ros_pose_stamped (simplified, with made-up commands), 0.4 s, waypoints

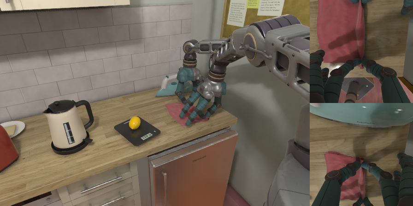R 485 -841 29, 3 1 -100, -78 -62 -3, 0, tips 0 -16 232, 37 137 226, 0 11 235, -37 139 226. L 348 -683 32, 12 -7 -99, -77 -64 -5, 0, tips 0 15 233, 37 -139 225, 0 -12 236, -37 -139 225. Camera 327 312 640, 28 -83 -48, -95 -30 -3
right_pose: {position: {x: 0.4854, y: -0.8409, z: 0.0291}, orientation: {x: -0.901, y: 0.433, z: -0.009, w: 0.012}}
right_gripper: {position: 0.0000}
right_thumb: {thumb_x: 0.0000, thumb_y: -0.0162, thumb_z: 0.2319}
right_index: {index_x: 0.0368, index_y: 0.1374, index_z: 0.2259}
right_middle: {middle_x: 0.0000, middle_y: 0.0106, middle_z: 0.2350}
right_ring: {ring_x: -0.0368, ring_y: 0.1386, ring_z: 0.2260}
left_pose: {position: {x: 0.3481, y: -0.6832, z: 0.0315}, orientation: {x: 0.902, y: -0.425, z: 0.071, w: 0.005}}
left_gripper: {position: 0.0000}
left_thumb: {thumb_x: 0.0000, thumb_y: 0.0147, thumb_z: 0.2326}
left_index: {index_x: 0.0368, index_y: -0.1388, index_z: 0.2252}
left_middle: {middle_x: 0.0000, middle_y: -0.0119, middle_z: 0.2359}
left_ring: {ring_x: -0.0368, ring_y: -0.1390, ring_z: 0.2251}

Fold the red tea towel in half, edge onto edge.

right_pose: {position: {x: 0.4855, y: -0.8411, z: 0.0537}, orientation: {x: -0.901, y: 0.433, z: -0.008, w: 0.012}}
right_thumb: {thumb_x: 0.0000, thumb_y: 0.0078, thumb_z: 0.2204}
right_index: {index_x: 0.0369, index_y: 0.1239, index_z: 0.2322}
right_middle: {middle_x: 0.0000, middle_y: -0.0245, middle_z: 0.2156}
right_ring: {ring_x: -0.0369, ring_y: 0.1281, ring_z: 0.2311}
left_pose: {position: {x: 0.3487, y: -0.6829, z: 0.0549}, orientation: {x: 0.903, y: -0.425, z: 0.069, w: 0.008}}
left_thumb: {thumb_x: 0.0000, thumb_y: -0.0099, thumb_z: 0.2208}
left_index: {index_x: 0.0369, index_y: -0.1238, index_z: 0.2317}
left_middle: {middle_x: 0.0000, middle_y: 0.0259, middle_z: 0.2160}
left_ring: {ring_x: -0.0369, ring_y: -0.1240, ring_z: 0.2317}
